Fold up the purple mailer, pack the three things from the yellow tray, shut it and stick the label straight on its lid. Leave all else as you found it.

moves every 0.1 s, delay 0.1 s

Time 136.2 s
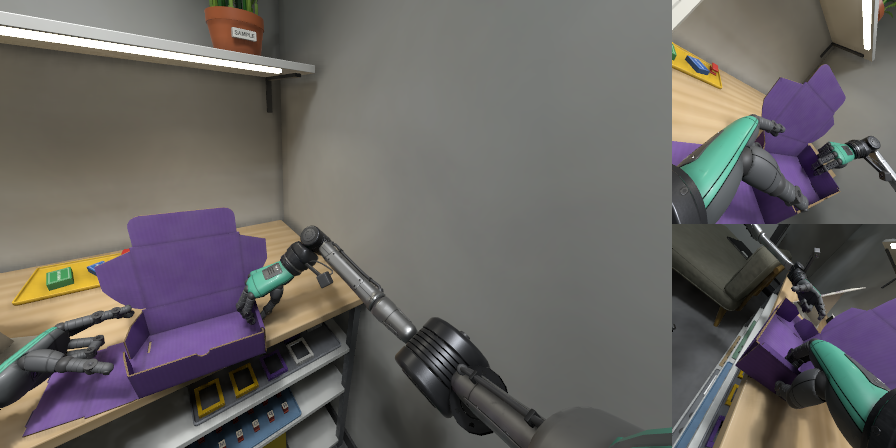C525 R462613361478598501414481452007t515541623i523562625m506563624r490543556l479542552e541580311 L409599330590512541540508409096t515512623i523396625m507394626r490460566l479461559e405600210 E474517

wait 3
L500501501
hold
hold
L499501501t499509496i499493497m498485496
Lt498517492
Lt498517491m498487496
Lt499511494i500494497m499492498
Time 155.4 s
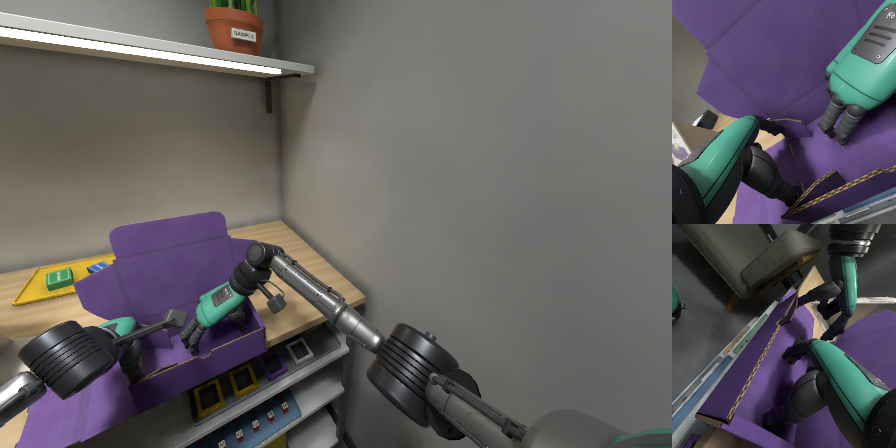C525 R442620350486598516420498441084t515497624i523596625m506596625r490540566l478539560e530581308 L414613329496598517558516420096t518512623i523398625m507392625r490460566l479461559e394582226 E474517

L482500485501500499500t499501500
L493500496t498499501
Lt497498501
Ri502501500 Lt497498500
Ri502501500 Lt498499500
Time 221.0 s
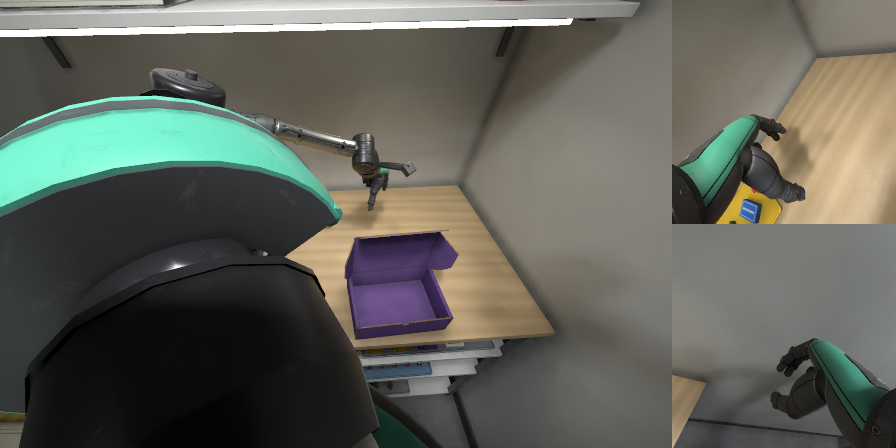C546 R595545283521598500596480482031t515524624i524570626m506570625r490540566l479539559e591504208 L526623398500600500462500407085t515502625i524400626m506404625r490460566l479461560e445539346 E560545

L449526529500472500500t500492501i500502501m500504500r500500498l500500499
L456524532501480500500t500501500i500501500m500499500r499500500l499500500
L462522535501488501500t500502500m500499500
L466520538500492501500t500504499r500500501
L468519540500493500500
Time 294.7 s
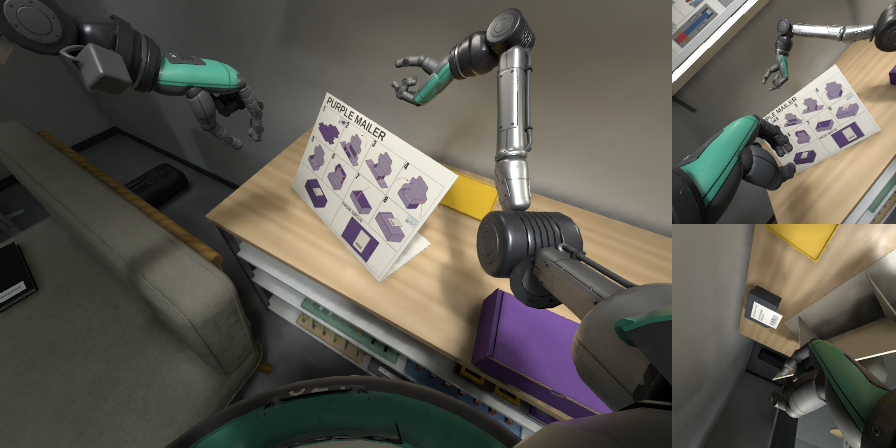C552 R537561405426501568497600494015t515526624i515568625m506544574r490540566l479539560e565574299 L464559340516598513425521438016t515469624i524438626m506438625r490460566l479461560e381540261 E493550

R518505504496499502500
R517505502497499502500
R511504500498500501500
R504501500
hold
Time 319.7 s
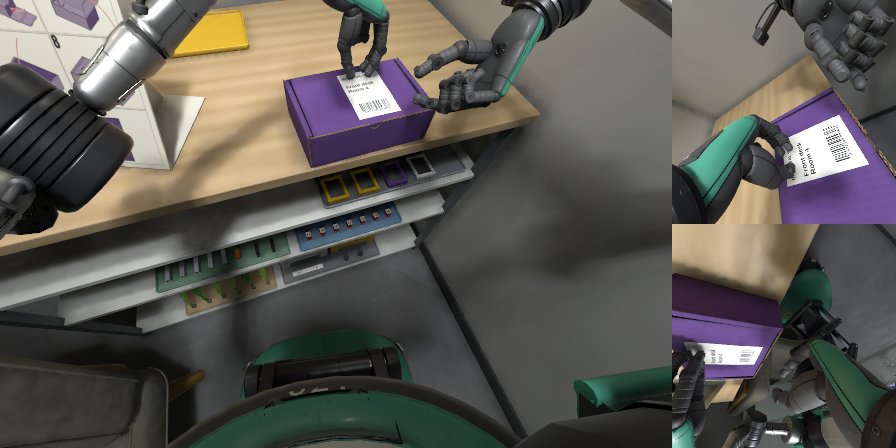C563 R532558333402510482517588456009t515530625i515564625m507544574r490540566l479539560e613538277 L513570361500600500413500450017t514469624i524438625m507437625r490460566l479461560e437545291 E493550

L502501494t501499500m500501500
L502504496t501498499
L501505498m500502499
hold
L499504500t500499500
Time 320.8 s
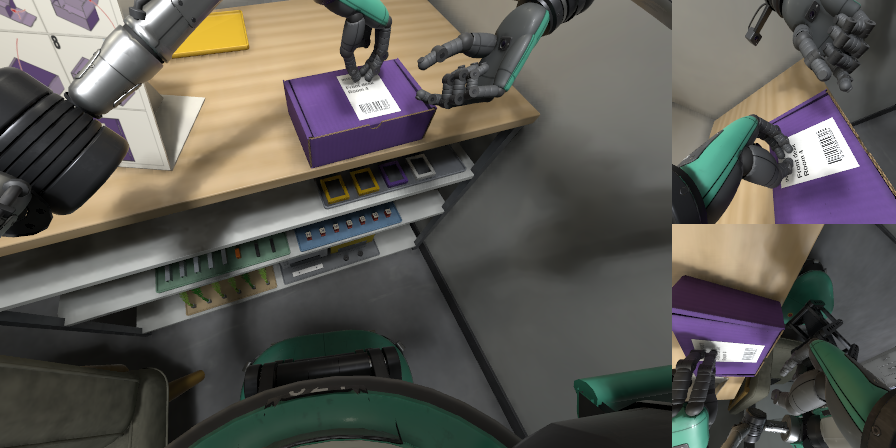C563 R534556336402509483515590459016t515525625i515568625m507544574r490540566l479539560e612538277 L513570358500600500413500450004t515461622i523442624m506442623r490460563l479461557e436545290 E493550

R509477518508500503500 L509496474r500500502l500500502
R510478518507500503500 L507504479t500506502m500497501r500499503
R510479518507500503500 L503508490r500500502l500500502
R510479519508501503500 L500508498r500500501l500500501
R509480517507501502500 L500505500
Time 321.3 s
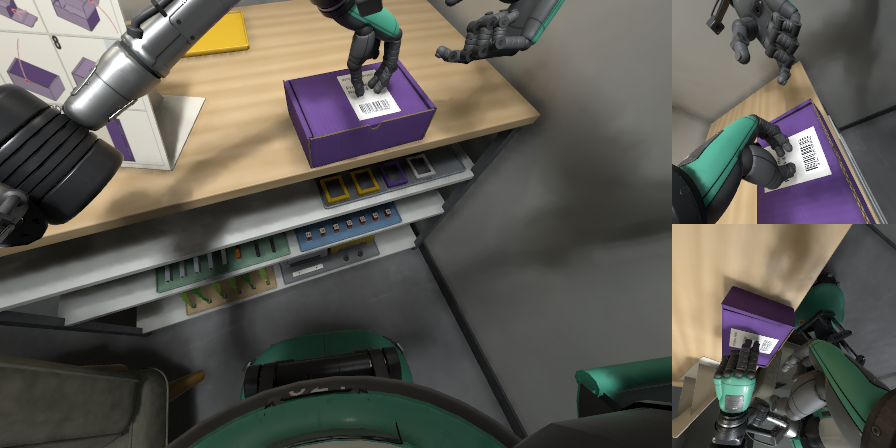C563 R539544346402506483510595472026t515519625i515575625m507544574r490540566l479539560e609536281 L516570350500600501413500450015t515469624i523438625m506438625r490460566l479461559e433548289 E493550

R506488510504500501500
R502496504
hold
hold
L500498501
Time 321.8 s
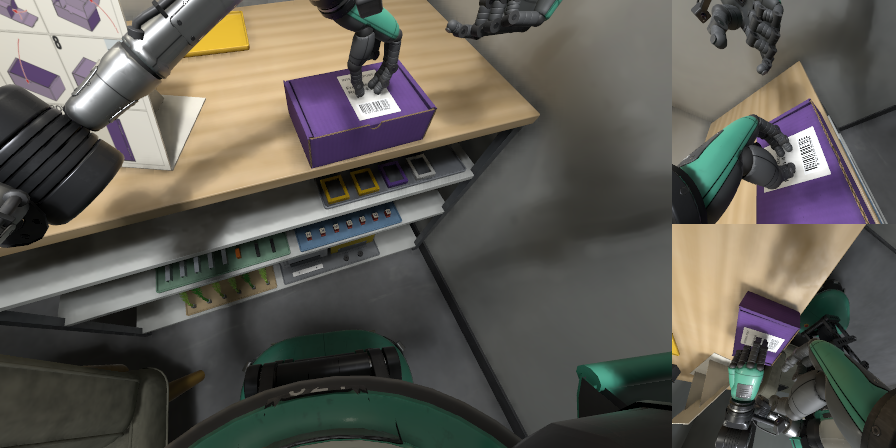C563 R542540350401505484509597477026t515519625i515575625m507544574r490540566l479539560e607534284 L516570351500600500413500450015t515468624i523438625m506438625r490460566l479461559e433548289 E493550

L501493498
L506492485
L510496472
L508504476
L504509489
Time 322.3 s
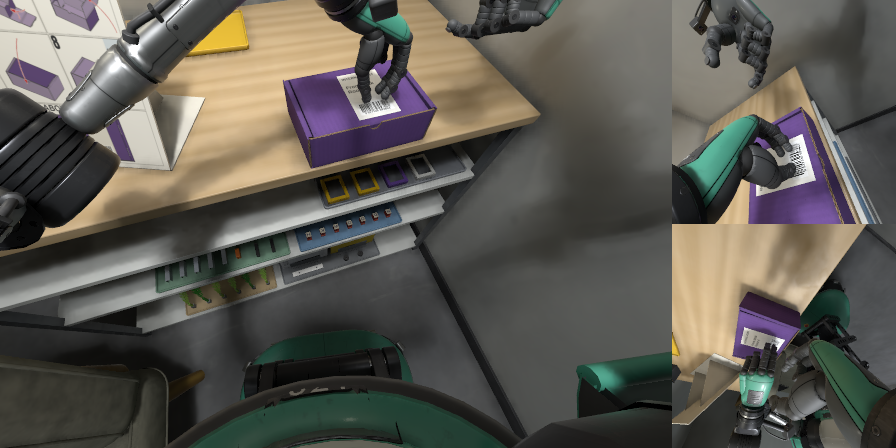C563 R542540350401505484509597477026t515519625i515575625m507544574r490540566l479539560e607534283 L519568343500600501413500450015t515469625i523438625m506438625r490460566l479461559e432549289 E493550

L501509498
L500505500
hold
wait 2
L500499501t500506500i500494501m500494501
L500492500t500514499i500488500m500488500e499493502
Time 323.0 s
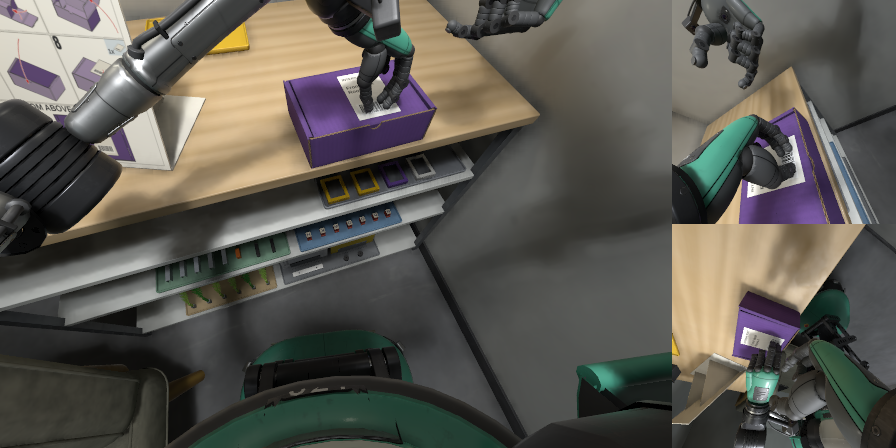C563 R542540350401505484509597477026t515519625i515575625m507544574r490540566l479539560e607534284 L520571342500600500413500450015t515468624i523438625m506438625r490460566l479461559e431551288 E493550

L498482499t500520499i500484500m500484500
L495474497t500518500i500483500m500482500
L491469493t500512500i500487500m500487500
L487467490
L482469488t500502500
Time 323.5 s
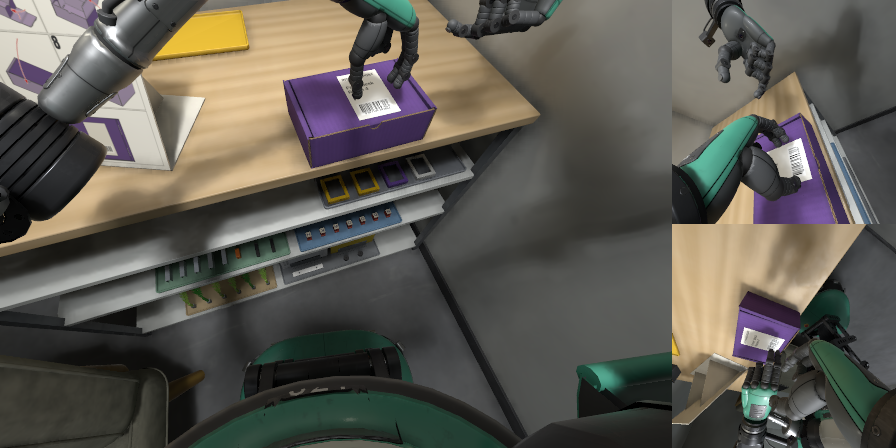C563 R542540350401505484509597477026t515519625i515575625m507544574r490540566l479539560e607534283 L518560340500600500413500450058t515490624i523417625m506417625r490460566l479461559e430546289 E493550

L479472484
L476475479
L472477475
L467478471
L466481471
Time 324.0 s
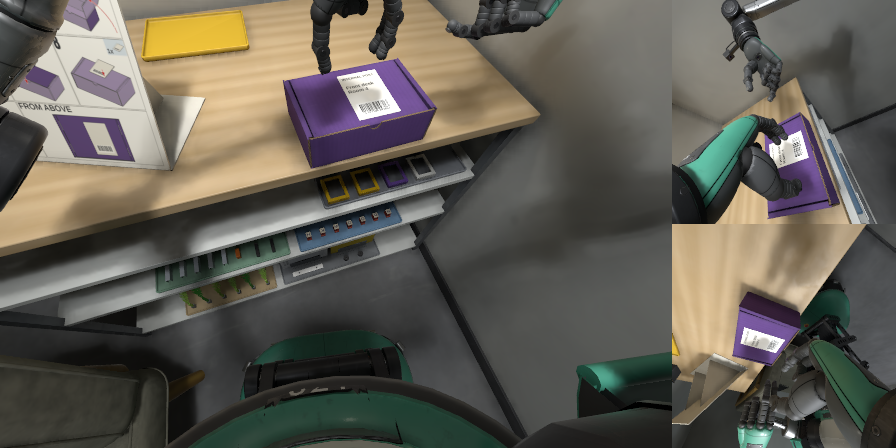C563 R542540350401505484509597477026t515519625i515575625m507544574r490540566l479539560e607534283 L505546330500600501413501450063t515492624i523415625m506415625r490460566l479461559e420542287 E493550

L478489481
L492497493
hold
L501500501
hold
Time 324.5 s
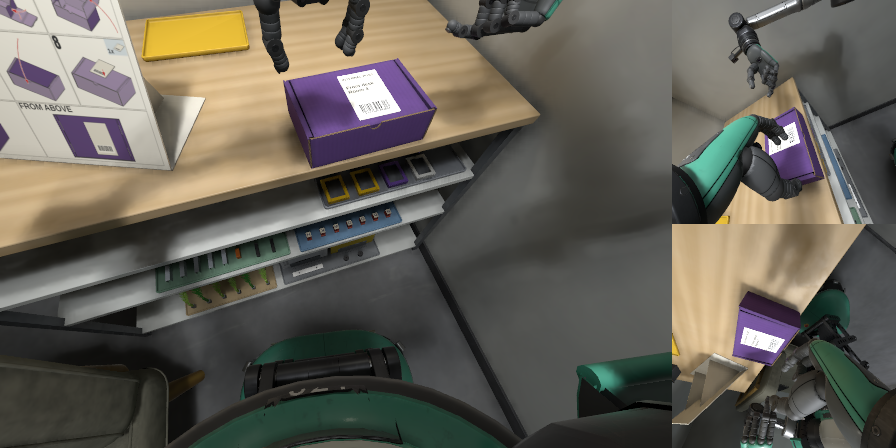C563 R542540350401505484509597477026t515519625i515575625m507544574r490540566l479539560e607534283 L496541322500600500413500450063t515492624i523415625m506415625r490460566l479461559e412542283 E493550

hold
hold
hold
hold
hold
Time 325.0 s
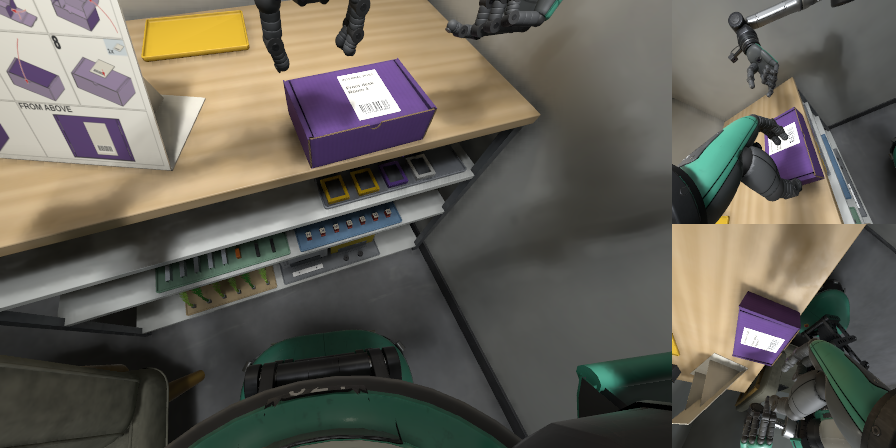C563 R542540350401505484509597477026t515519625i515575625m507544574r490540566l479539560e607534283 L496541322500600500413500450063t515492624i523415625m506415625r490460566l479461559e412542284 E493550

hold
hold
hold
hold
hold
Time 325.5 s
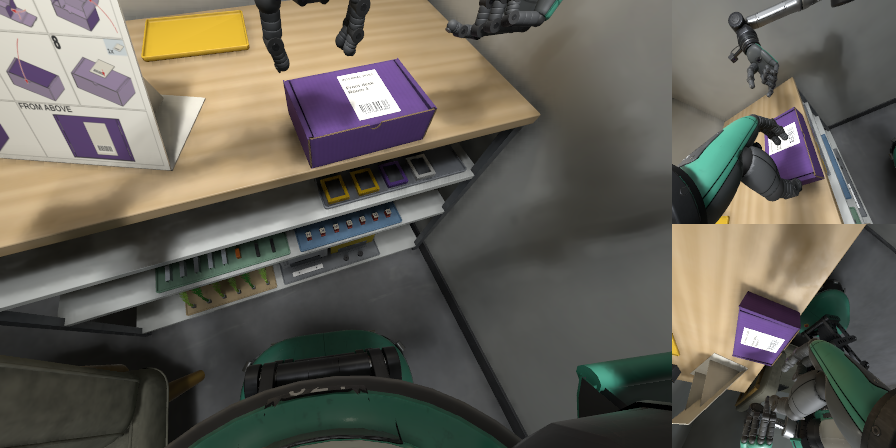C563 R542540350401505484509597477026t515519625i515575625m507544574r490540566l479539560e607534283 L496541322500600500413500450063t515492624i523415625m506415625r490460566l479461559e412542284 E493550

done
